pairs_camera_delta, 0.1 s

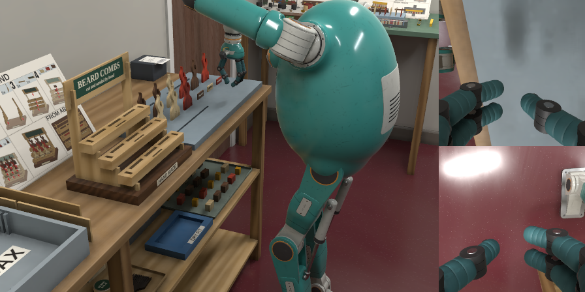R 532 124 2283, 0 89 45, -52 39 -77, 21, tips 0 -20 146, 12 18 146, -12 18 146. L 43 -238 1977, -3 89 45, -85 -26 46, 15, tips 0 17 145, 12 -15 147, -12 -16 147. Base. Camera 1586, -1 -90 -43

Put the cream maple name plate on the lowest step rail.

R: position x=+0 y=+0 z=+1 rotation rx=-0.1 ry=+0.0 rz=+0.0 grip=+1 thumb thumb_x=+0 thumb_y=+0 thumb_z=+0 index index_x=+0 index_y=+0 index_z=+0 middle middle_x=+0 middle_y=+0 middle_z=+0 | L: position x=+0 y=+0 z=+2 rotation rx=-0.2 ry=+0.0 rz=+0.0 grip=-1 thumb thumb_x=+0 thumb_y=+0 thumb_z=+0 index index_x=+0 index_y=+0 index_z=+0 middle middle_x=+0 middle_y=+0 middle_z=+0 | base forward=+14 left=-25 turn_left=+1.9
